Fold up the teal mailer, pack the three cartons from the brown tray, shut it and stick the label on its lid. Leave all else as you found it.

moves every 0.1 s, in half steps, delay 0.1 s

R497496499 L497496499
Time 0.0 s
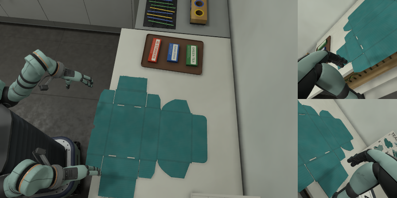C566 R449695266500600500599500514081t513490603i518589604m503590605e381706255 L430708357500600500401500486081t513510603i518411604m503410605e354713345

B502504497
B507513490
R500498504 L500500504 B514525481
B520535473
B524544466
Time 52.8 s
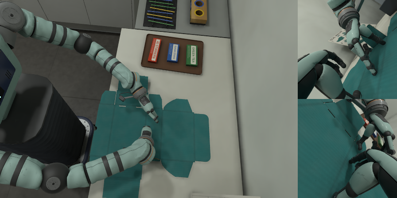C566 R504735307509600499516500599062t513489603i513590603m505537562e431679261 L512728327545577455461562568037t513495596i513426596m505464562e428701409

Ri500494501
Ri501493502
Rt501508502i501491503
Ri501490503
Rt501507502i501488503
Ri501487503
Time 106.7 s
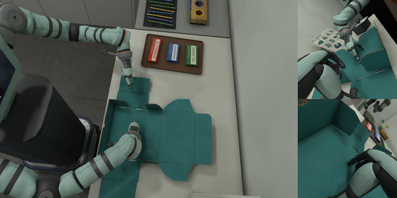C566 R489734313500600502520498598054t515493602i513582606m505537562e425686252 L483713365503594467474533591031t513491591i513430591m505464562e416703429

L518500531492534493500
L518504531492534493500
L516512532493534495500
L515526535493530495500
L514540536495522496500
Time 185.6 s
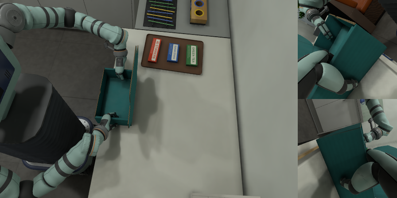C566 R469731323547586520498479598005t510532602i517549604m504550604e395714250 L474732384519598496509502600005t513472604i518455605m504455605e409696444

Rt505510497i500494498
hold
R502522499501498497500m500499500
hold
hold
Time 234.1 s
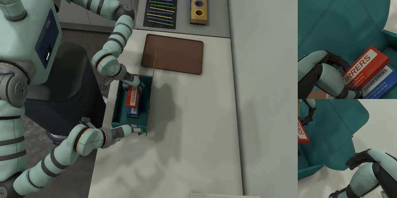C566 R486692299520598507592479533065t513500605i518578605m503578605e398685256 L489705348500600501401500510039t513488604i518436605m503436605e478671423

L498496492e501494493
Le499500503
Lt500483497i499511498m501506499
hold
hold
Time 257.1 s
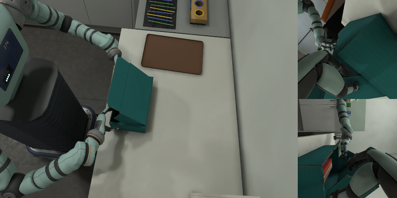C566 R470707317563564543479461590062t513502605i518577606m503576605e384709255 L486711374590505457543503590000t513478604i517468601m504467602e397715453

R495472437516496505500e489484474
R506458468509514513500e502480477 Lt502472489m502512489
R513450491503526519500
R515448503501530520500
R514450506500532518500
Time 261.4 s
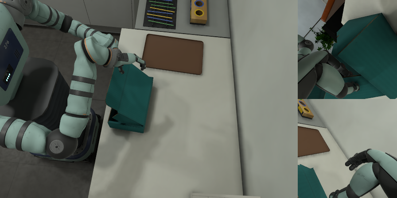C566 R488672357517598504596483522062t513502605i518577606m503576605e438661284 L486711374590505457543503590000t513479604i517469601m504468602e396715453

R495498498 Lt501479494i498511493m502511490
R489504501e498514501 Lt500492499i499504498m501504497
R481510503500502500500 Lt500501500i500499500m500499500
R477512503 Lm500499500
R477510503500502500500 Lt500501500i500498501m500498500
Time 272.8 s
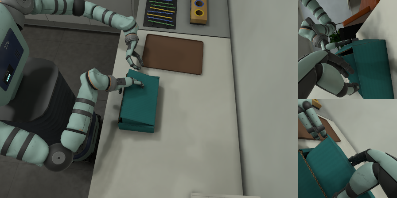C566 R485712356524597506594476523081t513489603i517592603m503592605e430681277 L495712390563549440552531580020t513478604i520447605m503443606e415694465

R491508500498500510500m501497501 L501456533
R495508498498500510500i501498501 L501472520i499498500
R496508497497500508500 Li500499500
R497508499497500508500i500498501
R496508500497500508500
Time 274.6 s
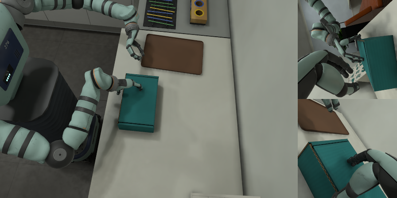C566 R483717357511599502597488523081t513492604i518585606m503588605e431681279 L496705396563549440552531580019t513476604i518445605m503446605e415690469

R495482498t500512501i500490500m500487501 Lt500492498i500505499m500502499
R490456494t500512500m500487501 Lt500499500i500502500m500501500
R485450470499506498500t500512500i500493499m500488500 Lt500492498i500505499m500503499
R480460443499514494500t500511500i500489500m500488500e493484456 Lt502483494i499511496m500506498
R475474421498520492500t500511500i500489500m500489500e482490442 Lt500502501i500499501m500500501
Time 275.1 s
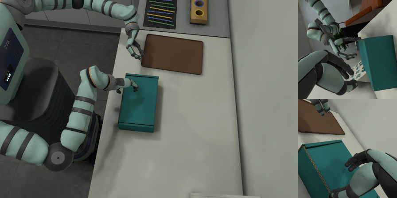C566 R480708350513599501597486518047t513510605i518570605m504568605e430678274 L496705396563549440552531579004t513467602i518452604m503449604e415690469

R474484410497522490500t500503500m500495500 L497494495503500501500t500499500i500501500m500501500
R476488404497522490500t500503500i500495500m500496500 L497490486508494512500t499510503i500494502m500497501
R475492403497524490500t500503500i500496500 L497484477515486521500
R473492404497524490500t500503499i500497499 L496482475519484524500
R474492405496524488500t501514497i500490498m500494499 L495482473520484526500m500500501
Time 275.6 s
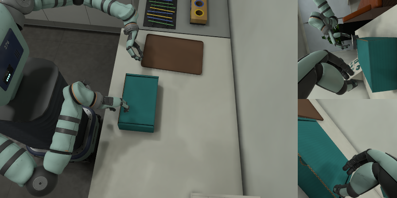C566 R474705324523597496597477498032t513517605i518561605m504561605e419678255 L495703392560562450542528586012t513473604i517448605m503448605e419682471

R476492404496524488500t500501500i499500500m500499500e452490441 L497482472520484526500
R475492403497524490500i500502501e449482440 L497482472520486526500
R476492404497524490500e445482445 L497482472520486526500
R476490404496524488500e442480449 L499482471520484526500
R474490405496524488500m500501500e439476450 L501482466520484526500
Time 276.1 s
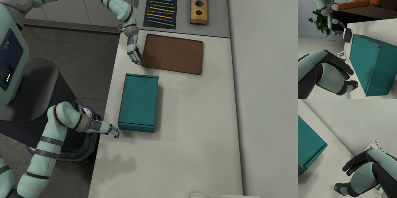C566 R468703298532594488591466477029t513518605i518560606m504560605e404673239 L495700385548584473522518596013t513473604i517448605m503448606e429665469

R474492405497524490500e439472455 L504484460520486526500
R475490407497524490500e438466458 L516488447516486523500
R475492407496524488500e438464462 L525496438512488519500
R477492406496524488500e441456467 L527500439507494510500
R477490411497524490500 L526504449
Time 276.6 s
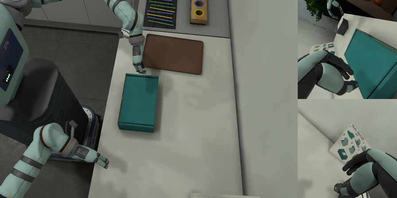C566 R461701271538590478580457458030t513518605i518560606m504561605e386663227 L500699371533594490509508599013t513474604i517448605m503448606e443658454

R477488420497520490500 L516500469
R480490434498516492500
R488492463497510495500 L496498502
hold
R500498500500502500500
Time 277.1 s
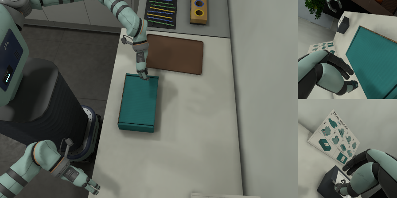C566 R457700257540587472571451450030t513518605i518560606m504561605e377654224 L502699367533594490509507599013t513474604i517448605m503448606e445659450

hold
hold
hold
R497496504 L496496502
R498496505 L497496504
R497496504 L497496504
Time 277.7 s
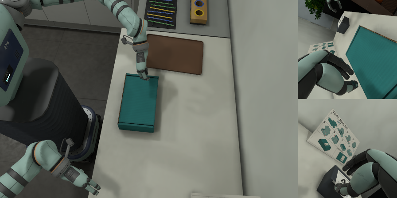C566 R457700257540587472571452449030t513518605i518560606m504561605e377655224 L502699367533594490509508599013t513474604i517448605m503448606e444659450

hold
hold
R489506479492500488500
R480514456485500479500
R475518450483500475500
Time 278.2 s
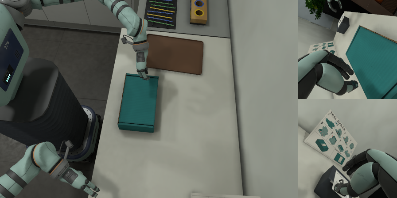C566 R456701252546582467567443452030t513518605i518560606m504561605e373654224 L502699367533594490509508599013t513474604i517448605m503448606e444659450

R475520447482500473500
R479526455479500472500
R484530468479500472500e492538502
R491536482481500472500
R498540492482500473500
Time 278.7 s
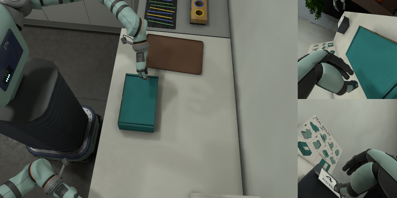C566 R452709241566560454549420465030t513518605i518560606m504561605e368661224 L502699367533594490509508599013t513474604i517448605m503448606e444659450

R505538493484502477500
R515532490486500480500
R522520486491500487500
R525508483496500493500e506524508
R525500483e505514504
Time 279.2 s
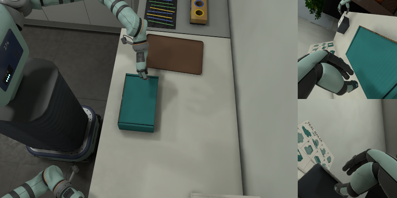C566 R457717236573544448536410474030t513518605i518560606m504561605e369675227 L502699367533594490509508599013t513474604i517448605m503448606e444659450

R521498485e510504502
R512496492
hold
R498496501
hold
Rt500503500i500496500m500497500
Rt500506500i500494500m500495500
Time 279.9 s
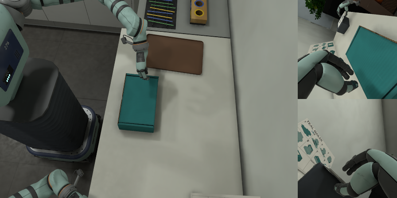C566 R460717234574544448536410474030t513518605i518560606m504561605e370676227 L502699367533594490509508599013t513474604i517448605m503448606e444659450

Ri500494500m500495500
Rt500505500i500493500m500495500
Rt500504500i500493500m500495500
Rt500504500i500493500m500495500
Rt500505500i500493500m500495500
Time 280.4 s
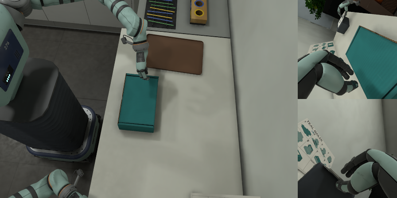C566 R460717234573544448536410474014t513525605i518550606m504553605e370676227 L502699367533594490509508599013t513474604i517448605m503448606e445659450

Rt500505500i500493500m500495500
Rt500505500i500494499m500495500
Rt499505500m500494500
Rt499505500m500494500
Rt500503499i500497499m500499499
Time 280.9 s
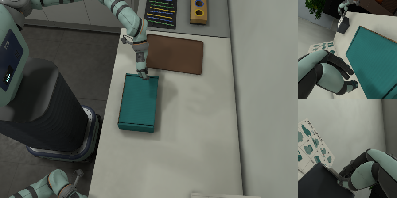C566 R460717234574544448536410474001t513531605i518543606m504545606e370676227 L502699367533594490509508599013t513474604i517448605m503448606e445659450

Rt501507497i499493497m500499498
Rt501512495i499490496m500498498
Rt501513495i499490496m500497498
Rt501513495i499490496
hold
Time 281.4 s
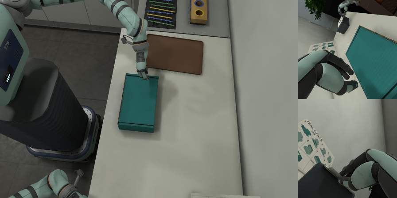C566 R460717234574544448535410474000t513533604i519542605m503544604e370676227 L502699367533594490509508599013t513474604i517448605m503448606e445659450

hold
hold
Ri497490496
R498494501
R498480501
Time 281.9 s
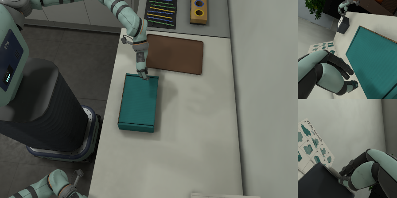C566 R460717234574544448535410474000t513533604i518542606m503543604e370675227 L502699367533594490509508599013t513474604i517448605m503448606e445659450

R500466500
R504454498
R504446495
R509438491501500502500
R517434489e509448491
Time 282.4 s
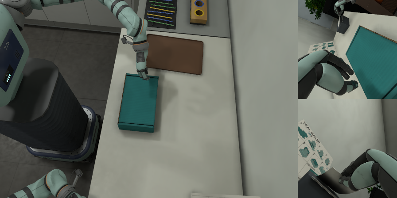C566 R462707233573545449536411474000t512534604i516542605m503544604e369667225 L502699367533594490509508599013t513474604i517448605m503448606e444659450

R520434487501500502500
R521434492501500502500
R520442512502498504500
R521452537502494504500
R517472556500492504500
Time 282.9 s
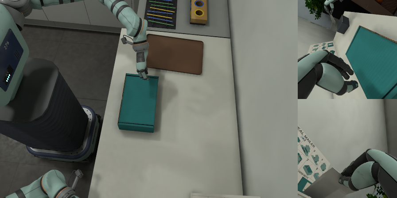C566 R468690233572548450539412473000t512534604i516542605m503544604e372656224 L502699367533594490509508599013t513474604i517448605m503448606e444659450

R516488571500490504500
R516494575502490504500e530530507
R515496573502490504500e534530510
R515496573502490504500e536534513
R514498576502488504500e538536517
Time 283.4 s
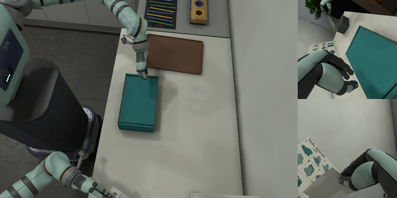C566 R473688252574551457545414475000t512534604i516542605m503544604e380665226 L502699367533594490509508599013t513474604i517448605m503448606e444659450

R514496576502488504500e539536518
R516496575502490504500e543536523
R516496575502490504500e544534525
R513496574502488504500e543532527
R513496574503488505500e545530531
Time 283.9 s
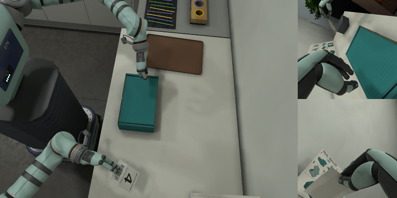C566 R478688273576555465551416479000t512534604i516542605m503544604e392675233 L502699367533594490509508599013t513474604i517448605m503448606e444659450

R515496573501490506500e547528535
R515496573500490504500e547526539
R514496576502490504500e545524540
R513496574502490504500e544522543
R515496573502488504500e544518543
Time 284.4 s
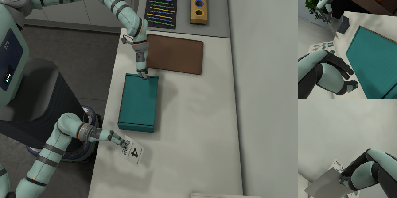C566 R483688294576559473556419483000t512534604i516542605m503544604e404683244 L502699367533594490509508599013t513474604i517448605m503448606e444659450

R515496573502488504500e542514544
R515496573502490504500t502510496i501490495e542512548
R515496573503490505500e541510549
R515496573503488505500e538508548
R515494573502488504500i498493497e536504549
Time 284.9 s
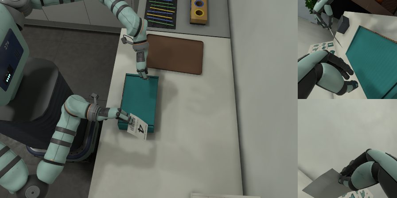C566 R488688315576563482561422487000t513533604i519540605m503544604e416686257 L502699367533594490509508599013t513474604i517448605m503448606e444659450

R512496572502490504500e535500552
R512496572502490504500e533498551
R514496571502490504500e531496552
R514496567503490505500e529494548
R512496559502490504500e524492542
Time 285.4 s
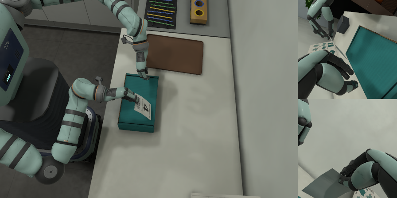C566 R493688336575566490565425492000t512534604i518541605m503544604e425686272 L502699367533594490509508599013t513474604i517448605m503448606e444659450

R504496534e512494523
hold
R497496499
hold
R499498498503500501500
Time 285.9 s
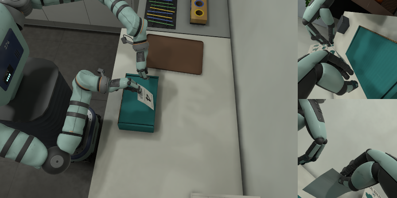C566 R494688343574567492566425494000t512534604i518541605m503544604e427686275 L502699367533594490509508599013t513474604i517448605m503448606e444659450

R499510498504506500500
R498520501506512499500t503510496i499492496m500496498
R499524503509514500500
R499524503511514499500
R495524503507512496500
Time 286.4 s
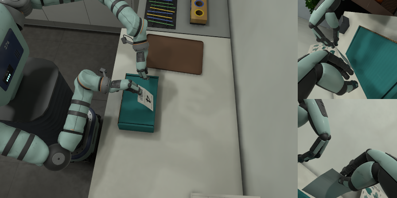C566 R495693343573567490565426483000t513533604i519541605m503544604e424692281 L502699368533594490509508599013t513474604i517448605m503448606e444659450

R489524501504510495500
R485520501e493512508
R480518501500502496500e494508501
R478518500498500492500
R479518502496500493500 L497498495
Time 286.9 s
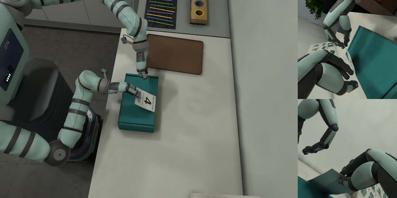C566 R491700344576564488561424478000t513533603i519541605m503544604e421697283 L502699368533594490509508599013t513474604i517448605m503448606e444659450

R480520501497502495500 L498506474
R482520500499502494500 L499514453
R484522499499500494500 L499516445
R484522499499500494500 L498516443
R484522499498500492500 L498516443
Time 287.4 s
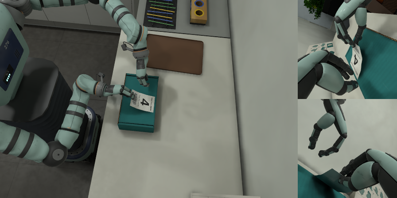C566 R487706344579559486556420479000t513533603i519541605m503544604e417701283 L502703357533594490509508599013t513474604i517448605m503448606e448661441

R483524502498500492500 L498518443
R485522501498500492500e495508503 L494520449
R485520501499500494500e496506502 L492524457
R491510500 L489528470
R496502500 L486528482
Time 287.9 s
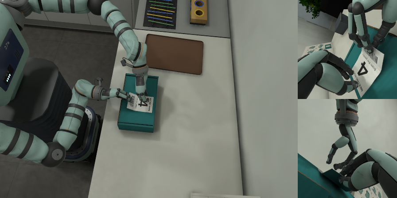C566 R483713344583554485551416480000t513533604i519541605m503544604e415704283 L501710344533594490509508599013t513474604i517448605m503448606e450665430

L489522492
L495518498
L500518500
L500518500
L502518499
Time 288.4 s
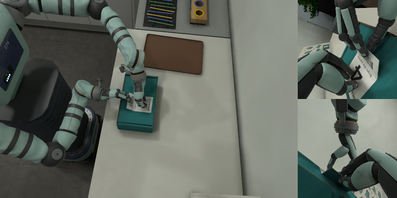C566 R483713344583554485551416480000t513533604i519541605m503544604e415704284 L500715342534594490508508599013t512473604i517448605m503448606e449668429

L502518499t501501501i501500500
hold
Lt502501501
R499494498t502508498i498494498
R501492497500502500500t501503499i499498499m500499499 Lt502501501
R500490496t500499500i500501500m500501500
